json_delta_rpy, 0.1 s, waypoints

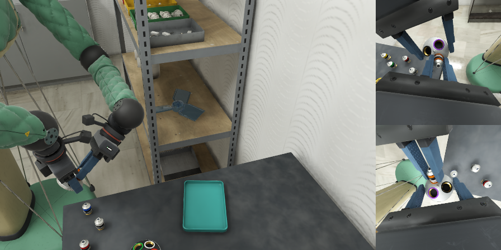R 351 -465 110, 9 20 -98, 51 -85 -13, 70. L 374 -444 108, -71 -42 -57, -26 90 -34, 22. Camera 567 -1054 717, 14 78 -62, 98 -18 0

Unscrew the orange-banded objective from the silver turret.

{"right": {"position": {"x": -0.5, "y": -0.5, "z": 0.2}, "rotation": {"roll": -0.3, "pitch": 0.0, "yaw": -0.5}, "grip": 0.54}, "left": {"position": {"x": 0.5, "y": 0.3, "z": 0.7}, "rotation": {"roll": -1.6, "pitch": -0.7, "yaw": -1.0}, "grip": 0.30}}
